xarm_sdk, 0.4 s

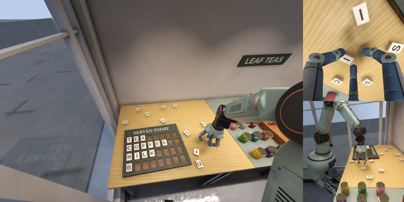R 414 -91 64, 1 1 -100, 90 43 1, 43, tips 0 -29 147, 26 14 147, -25 15 147. Base. Camera 63 219 671, 74 9 -66, 12 -99 0
arm.set_servo_cartesian([414.1, -91.2, 64.5, 179.4, -0.5, 115.8])
arm.set_gripper_position(256)
arm.move_thumb(0.0, -29.1, 146.6)
arm.move_index(26.1, 14.4, 147.0)
arm.move_middle(-25.5, 14.7, 147.0)
base.move(0.0, 0.0, 0.0)

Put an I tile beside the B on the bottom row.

arm.set_servo_cartesian([430.4, -127.2, 47.3, 179.7, 0.1, 116.5])
arm.set_gripper_position(254)
arm.move_index(26.0, 14.3, 147.1)
arm.move_middle(-25.4, 14.7, 147.0)
base.move(-0.2, 0.0, 0.0)
